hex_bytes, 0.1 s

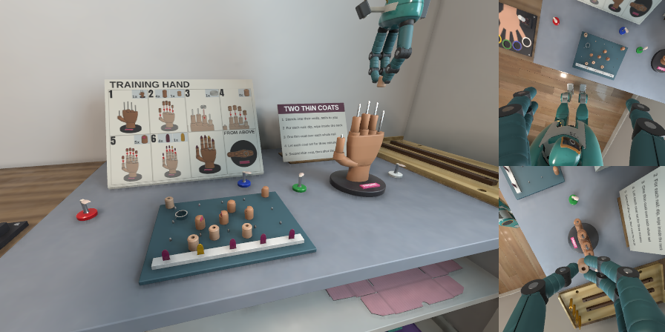R 290 -10 495, -1 100 4, 4 -4 100, 6, tips 0 -13 145, 12 11 146, -12 10 146. L -95 -142 228, 0 100 0, 88 0 47, 126, tips 0 75 145, 12 -74 147, -12 -74 147. Base. Head -28 22. Camera 263, 0 37 93, 100 0 0

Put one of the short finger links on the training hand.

7A28458A17F77F6836FFF800800800800800800800800800800800800800800800000800800800800800800800800800800800800800800
